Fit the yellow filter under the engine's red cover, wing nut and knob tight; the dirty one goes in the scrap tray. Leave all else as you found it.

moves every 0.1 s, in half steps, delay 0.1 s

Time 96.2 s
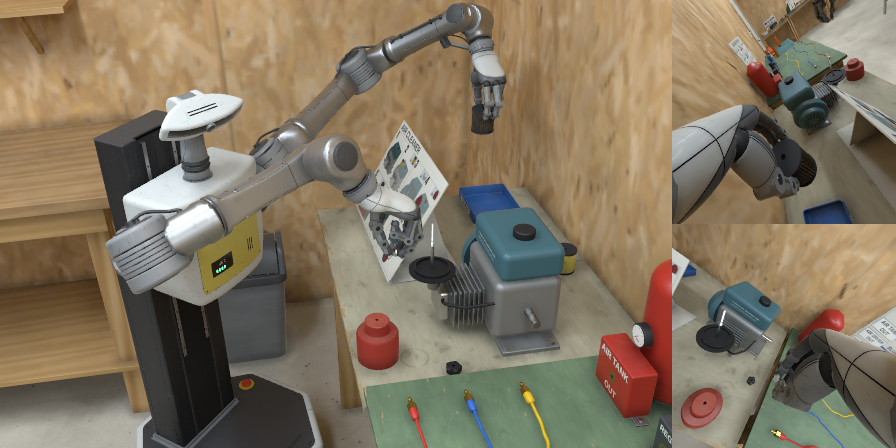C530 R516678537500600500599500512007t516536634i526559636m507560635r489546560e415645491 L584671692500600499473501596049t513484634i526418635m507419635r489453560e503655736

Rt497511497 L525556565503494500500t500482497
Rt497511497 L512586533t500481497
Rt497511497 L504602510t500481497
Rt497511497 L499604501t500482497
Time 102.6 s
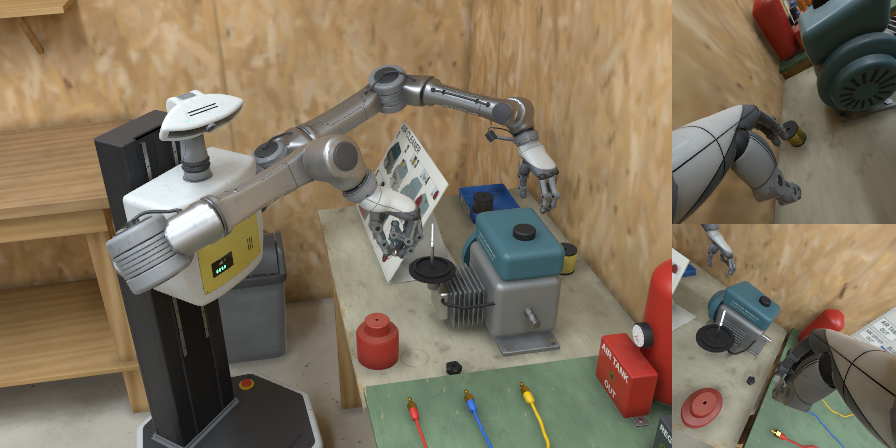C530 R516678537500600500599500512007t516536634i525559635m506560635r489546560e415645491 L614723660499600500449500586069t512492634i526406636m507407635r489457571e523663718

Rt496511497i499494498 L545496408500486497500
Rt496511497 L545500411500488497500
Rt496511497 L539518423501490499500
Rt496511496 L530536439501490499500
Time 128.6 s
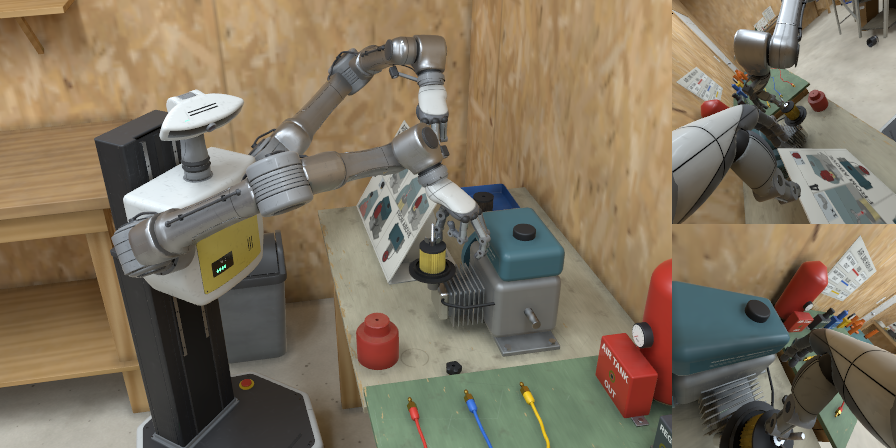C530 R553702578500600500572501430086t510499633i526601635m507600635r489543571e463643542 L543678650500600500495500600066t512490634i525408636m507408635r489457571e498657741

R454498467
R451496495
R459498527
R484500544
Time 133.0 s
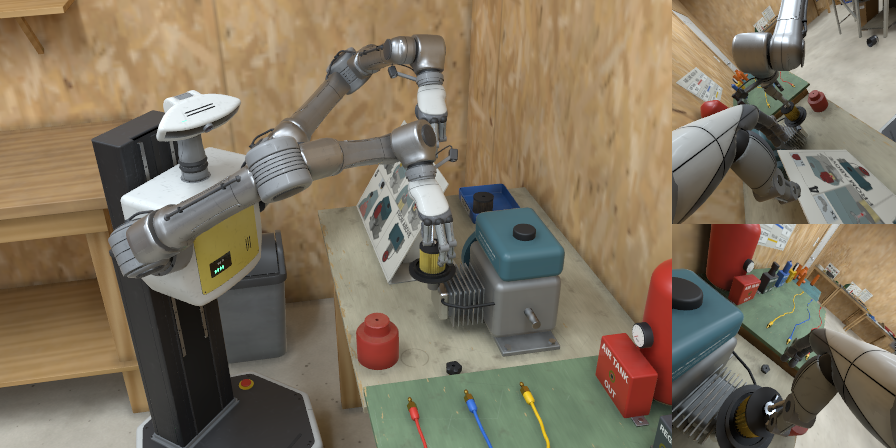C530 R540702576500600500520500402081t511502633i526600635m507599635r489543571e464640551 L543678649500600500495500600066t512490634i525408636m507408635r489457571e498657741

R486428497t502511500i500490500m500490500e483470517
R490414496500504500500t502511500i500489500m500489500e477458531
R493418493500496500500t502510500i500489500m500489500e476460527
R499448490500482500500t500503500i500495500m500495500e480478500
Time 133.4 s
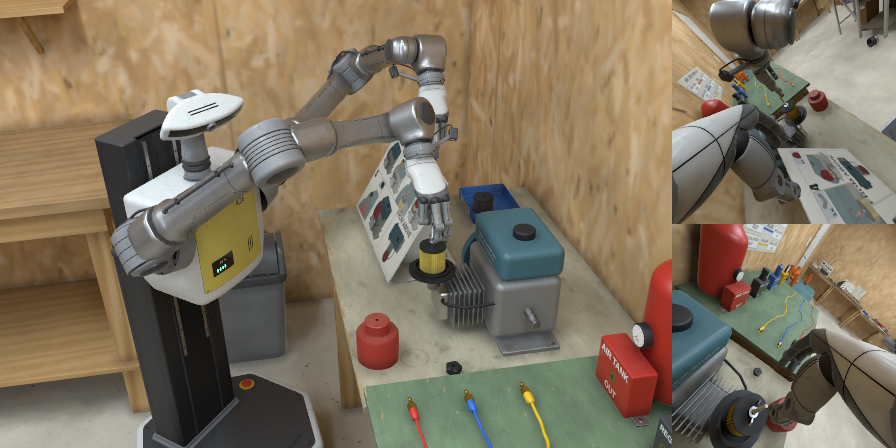C530 R539688576500600500517500402056t513515634i526586635m507586635r489543571e459632553 L543677650500600500495500600066t512490634i525408636m507408635r489457571e498657741

R502480484500470500500t500502500i500496500m500496500e485492473
R502500482500464500500t500503500
R500504480500464500500
R500504483501464499500t500509499i499495499m500495499r500500499
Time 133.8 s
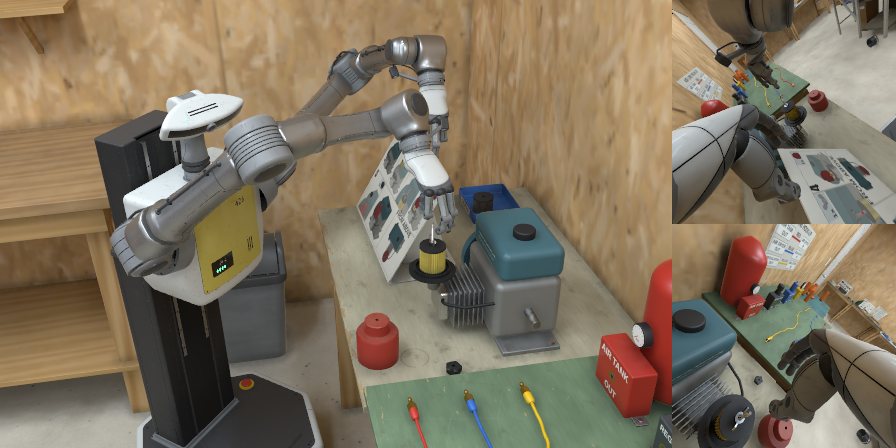C530 R539684573499600500539500408046t513519634i526581635m507581635r489543571e454628548 L543678649500600500495500600066t512490634i525408636m507408635r489457571e498657741

R500504483501464499500t500501500i500499500m500501500r500501500e492516446
R500504483500464500500i500501500m500501500r500500501e493520445
R502506482500464500500r500500501e492518449
R502506482501464499500t500499500e488514453
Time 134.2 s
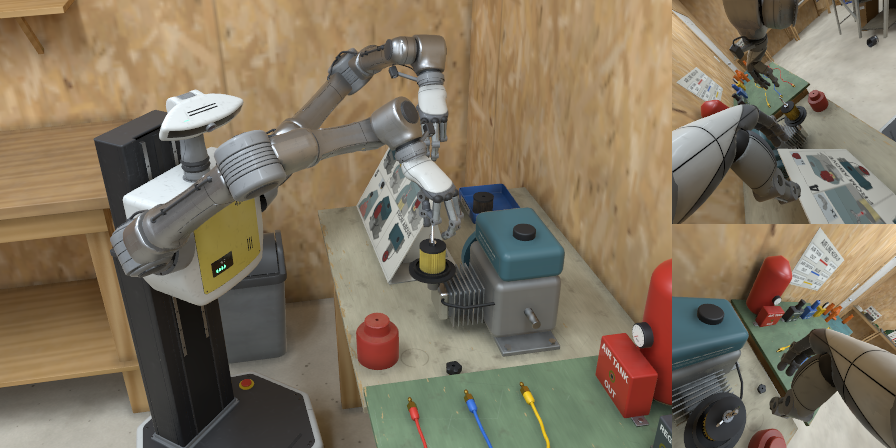C530 R540685569500600499563500422043t514521634i526580635m507580635r489544572e452631537 L543677649500600500495500600066t512490634i525408636m507408635r489457571e498657741

R499506482501464499500
R499504482501462499500
R500504483500464500500 L496498496
R502506482501464501500 L492500486500498500500
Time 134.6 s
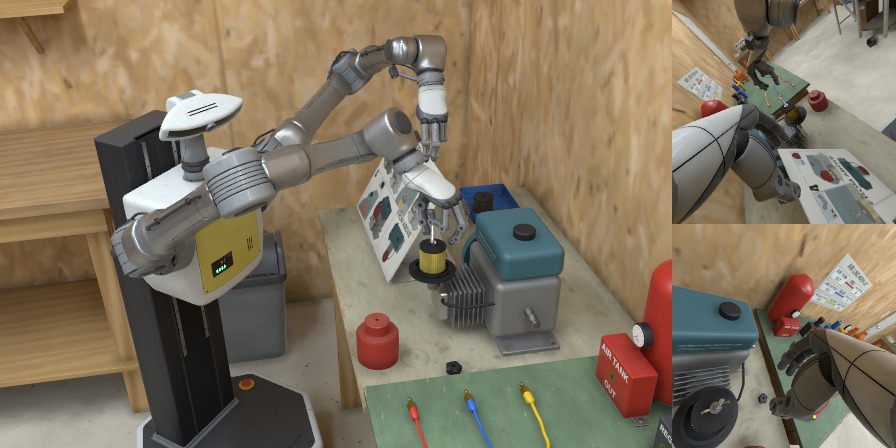C530 R541687565500600499582500443043t514521634i525580635m507580635r489544572e448634526 L543678649500600500495500600066t512490634i525408636m507408635r489457571e497657741

R502506482503464500500 L486502472
R500504480501464499500 L476506447500496500500
R499504482500464500500 L469510426500494500500
R500506483500464500500e489522469 L465514413500492500500
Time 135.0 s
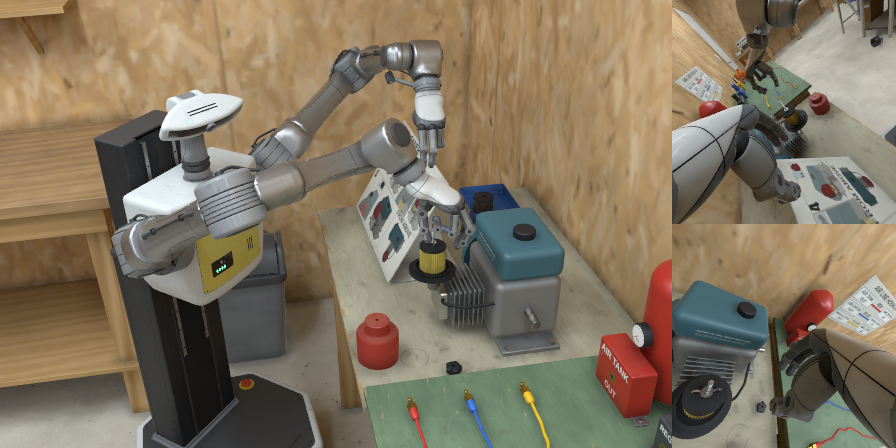C530 R541688561500600499594500467043t514521634i525580635m507580635r489544572e445638517 L539679641500600500493500600066t512490634i525408636m507408635r489457571e499655739

R502506482501464499500e490522470 L462516408499492499500e524462459
R502504482501464499500 L460516405499492499500
R499504482503464500500 L458514406499492499500
R500504483501464501500 L460516405497492500500
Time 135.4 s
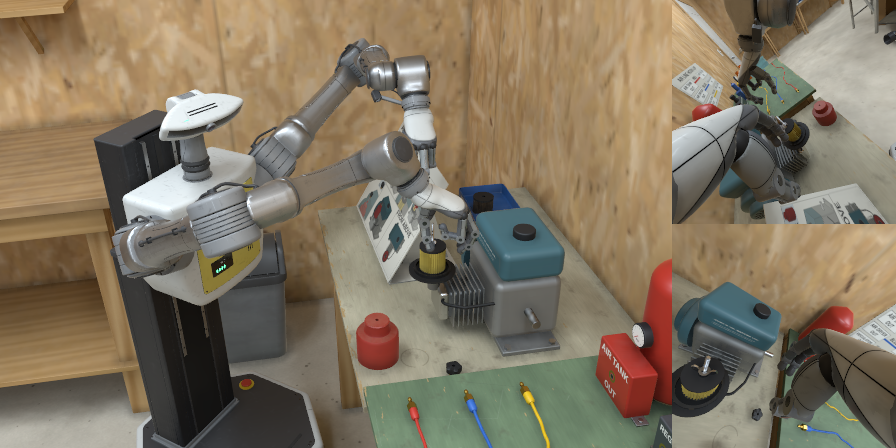C530 R542690558500600499600500494043t514521634i525580635m507580635r489544572e442643510 L532683621500600501487499599066t512490634i525408636m507408635r489457571e504647730

R502506482500464500500 L461516404497492500500e527458431
R502506482501464499500 L461514406497492500500e525456425
R500504483501462499500 L461514406499494499500e525458420
R500504483500462500500 L461514406499494499500e523460412
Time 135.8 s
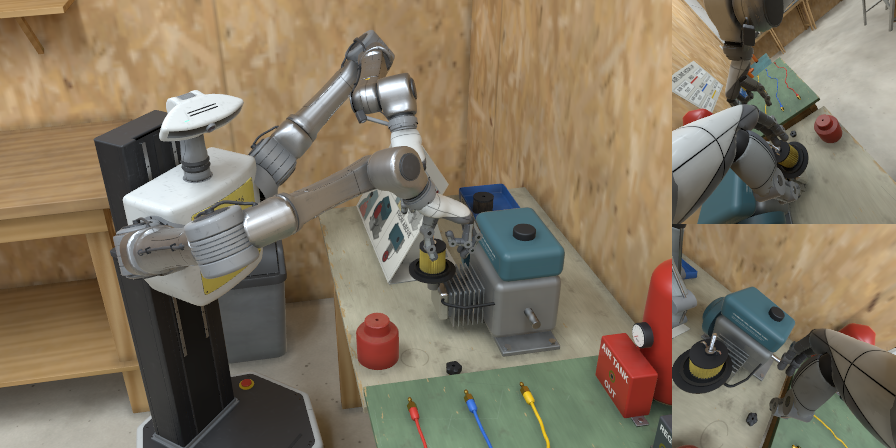C530 R543691554500600500598500522043t514521634i525580635m507580635r489544572e441649505 L524686601500600501481499598066t512490634i525408636m507408635r489457571e510638715

R500506483500464500500 L461516406497492500500e519464408
R500506483500464500500 L461516406497492500500e516466405
R500504483500464500500 L461516406499492499500e513468400
R502504484500464500500 L461518406499492499500e509474395
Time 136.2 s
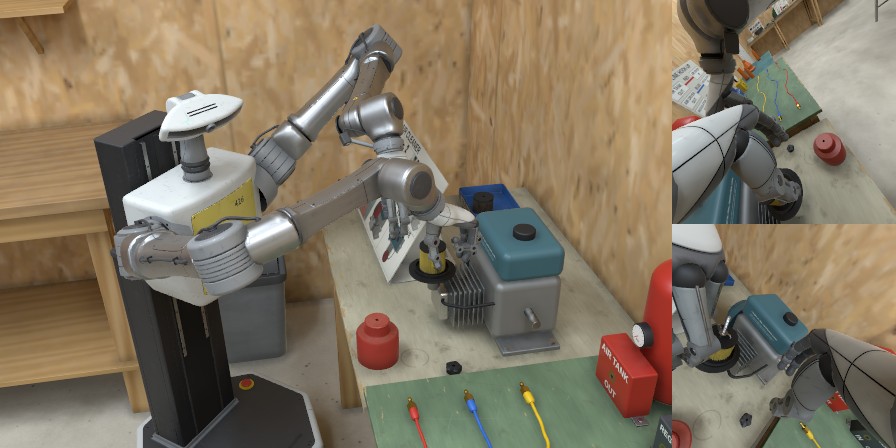C530 R544693550500600500587500549043t514521634i525580635m507580635r489544572e442655502 L516690580500600501476499597066t512490634i525408636m507408635r489457571e514630696

R502506482501464501500 L464524409497492500500e506482398
R500506483501464501500 L468540422497494500500
R502504484500464500500 L475558438497494500500
R502508484500464500500 L483572460
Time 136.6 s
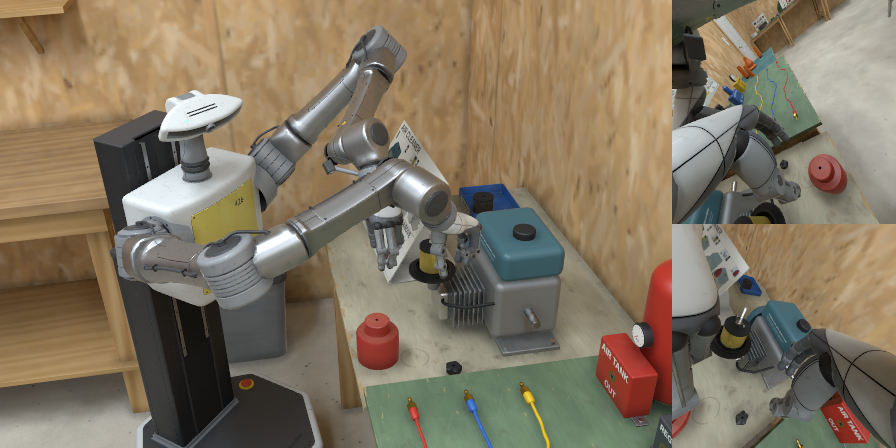C530 R544694546500600500571500571043t514521634i525580635m507580635r489544572e446661502 L508697562500600501471499596066t512490634i525408636m507408635r489457571e515625674

R503514486500464500500 L492580480
R503532486499464501500 L497582494e536544468
R503554486499466501500 L497580500e537548475
R500580489500474500500 L499568501e534548480
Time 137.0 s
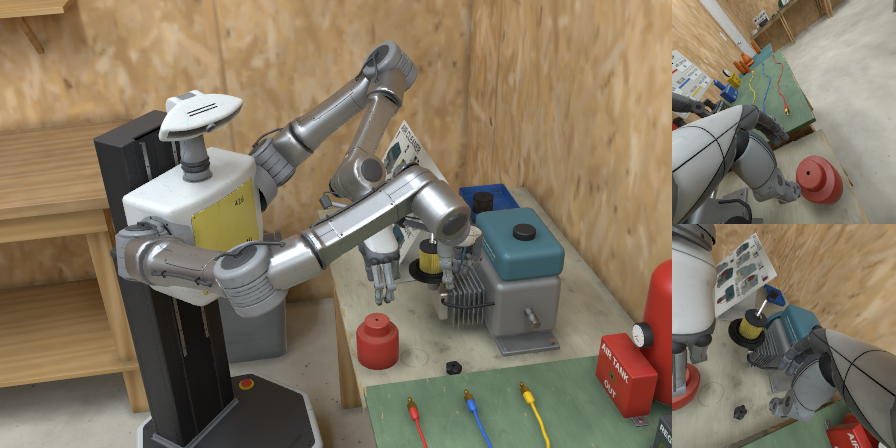C530 R545700543500600501549500587043t514521634i525580635m507580635r489544572e452668505 L507715558500600501469499595066t512490634i525408636m507408635r489457571e520631664

R499598493499484499500 L499550501
R497604497e504552490 L499526501
R496604501500498500500
R497600503500500500500
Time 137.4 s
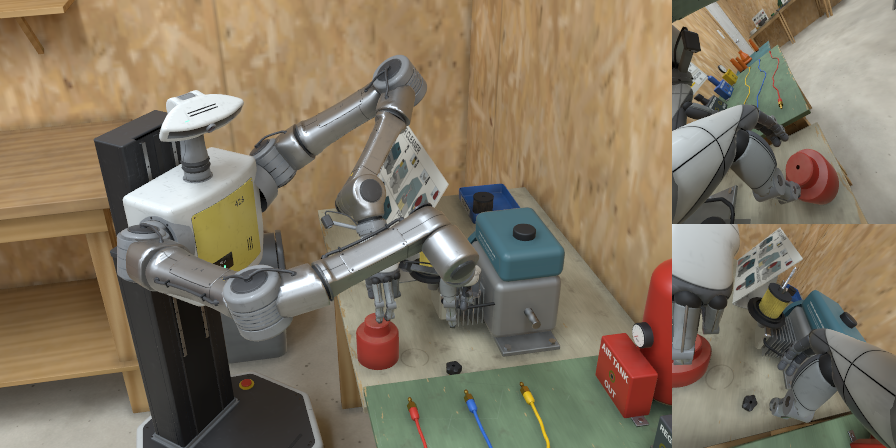C530 R545722541500600500539500592043t514521634i525580635m507580635r489544572e453679503 L507724558500600500470500595066t512490634i525408636m507408635r489457571e526639661

R499598501
R499576499
R497548500
R497522503
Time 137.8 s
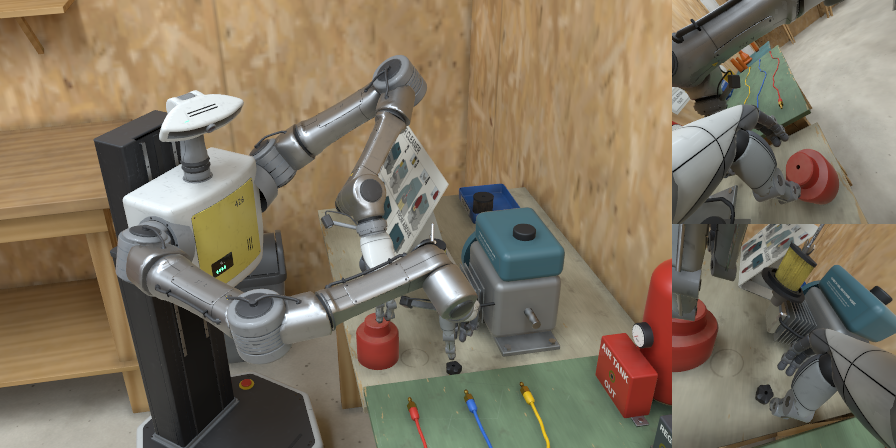C530 R545741541500600500539500592043t514521634i525580635m507580635r489544572e453690502 L507724558500600500469500595066t512490634i525408636m507408635r489457571e526639661

hold
hold
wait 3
R499496501 L499500501
hold
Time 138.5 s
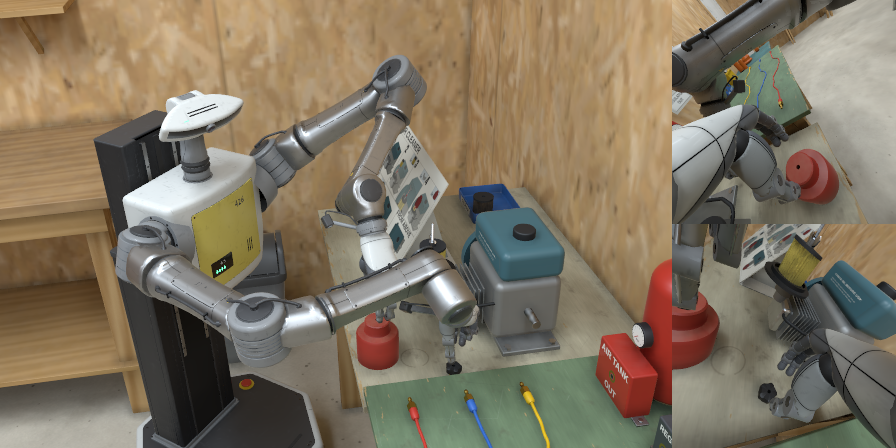C530 R545742541500600500539500592043t514521634i526580635m507580635r489544572e453692501 L507724558500600500469500595066t512490634i525408636m507408635r489457571e526639661

hold
L499498501
hold
L497500503
L496514501
L497532500
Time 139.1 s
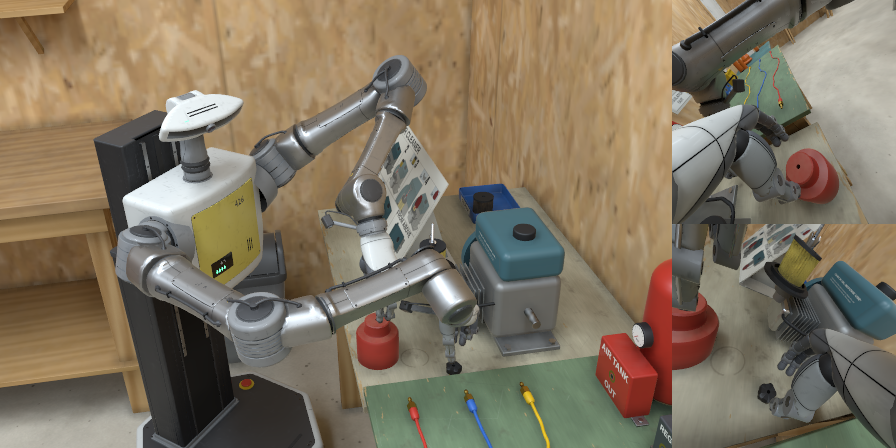C530 R546742541500600500539500592043t514521634i526580635m507580635r489544572e453692502 L507724558500600500470500595066t512490634i525408636m507408635r489457571e526639661

L497540500
L497540500
L497538500
L499530501
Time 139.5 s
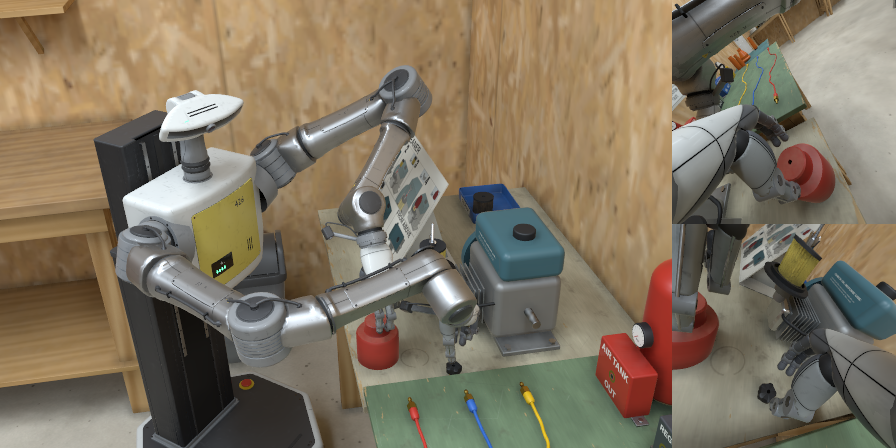C530 R546742541500600500539500592043t514521634i526580635m507580635r489544572e453692502 L507732558500600500469500595066t512490634i525408636m507408635r489457571e530646659

L499516501
hold
hold
hold
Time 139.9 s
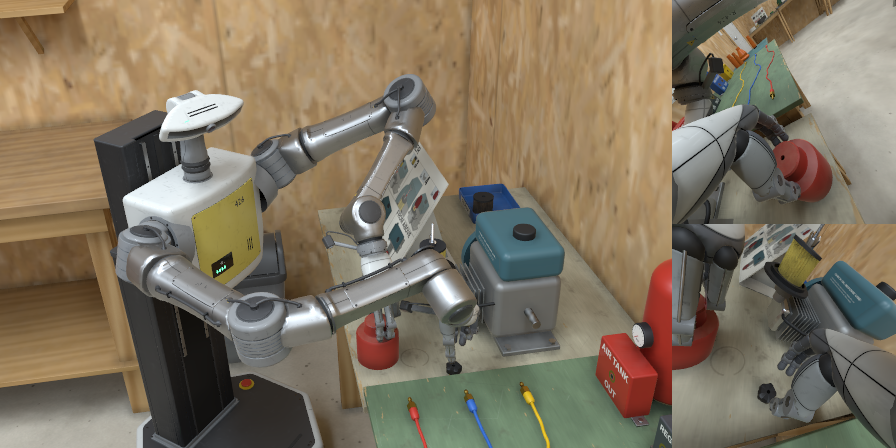C530 R546742541500600500539500592043t514521634i525580635m507580635r489544572e453692501 L507736558500600500469500595066t512490634i525408636m507408635r489457571e531650658

Lt500497500i500502500m500504500
Lt501496500i500504500m500505500
Lt501496500i500504500m500505500
Lt501496500i500505500m500505500
Lt501496500i500505500m500505500
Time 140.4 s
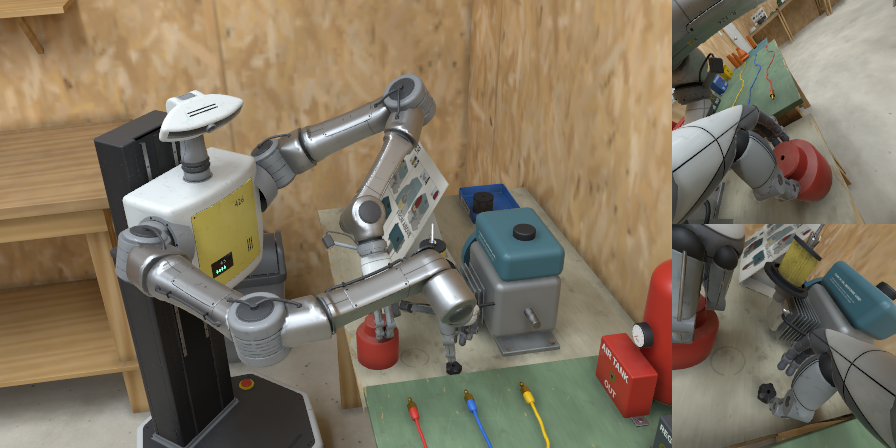C530 R546742541500600500539500592043t514521634i525580635m507580635r489544572e453692502 L507736558500600500469500595058t512487634i525412636m507413636r489457571e531650658

Lt501496500i500505500m500505500
Lt501496500i500505500m500505500
Lt500501500i500506500m500501500
Li500506500
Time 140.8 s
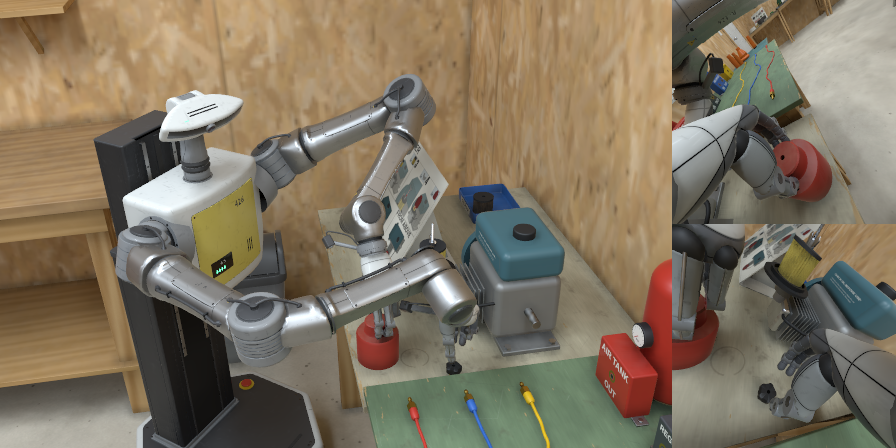C530 R546742541500600500539500592043t514521634i525580635m507580635r489544572e453692502 L507736558500600500469500595049t513483634i525418636m507418636r489457571e531650658

Lt500495499i500502499m500503499
Lt501486498i500503499m500506498r500500498
Lt502479497i499506499m500509498r500500497
Lt501481498i499508499r500500497
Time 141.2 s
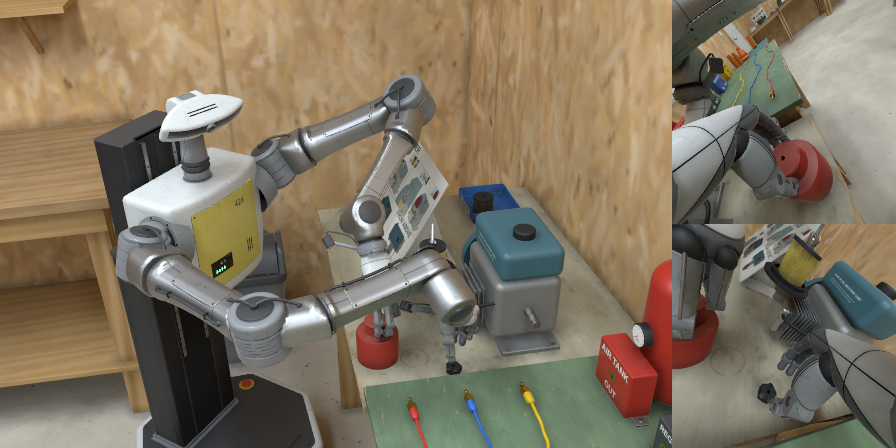C530 R546742541500600500539500592043t514521634i525580635m507580635r489544572e453692502 L507736558500600500469500595047t513483634i526420635m507420635r489457570e531650658

L497494500t501482497i499509498m499510497r500500497
L497480500t501482497i499510498m499510497r500500497e490482499
Re506496506 L499462501t501482497r500500497e482466504
L499438501t501482497r500499497e474450511
